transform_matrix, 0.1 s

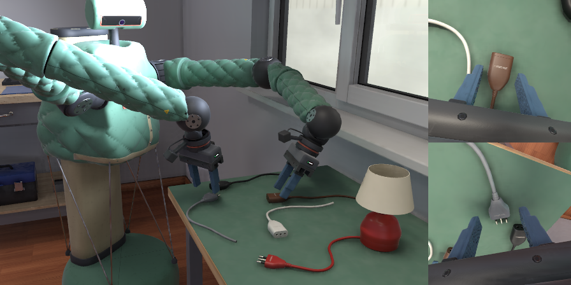R 686 -350 868, 3 24 -97, -99 15 1, 56. L 859 -243 854, -38 -29 -88, -61 79 0, 48. Camera 1217 -1206 1306, -48 82 -30, 86 51 0
right matrix: -0.145 -0.989 0.031 0.686 -0.959 0.148 0.241 -0.350 -0.243 0.005 -0.970 0.868; gripper: 0.056
left matrix: -0.693 -0.610 -0.384 0.859 -0.535 0.793 -0.292 -0.243 0.483 0.003 -0.876 0.854; gripper: 0.048

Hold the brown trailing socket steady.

right matrix: -0.179 -0.983 0.038 0.689 -0.953 0.182 0.241 -0.344 -0.244 0.006 -0.970 0.846; gripper: 0.048
left matrix: -0.691 -0.613 -0.383 0.853 -0.537 0.790 -0.295 -0.248 0.484 0.002 -0.875 0.840
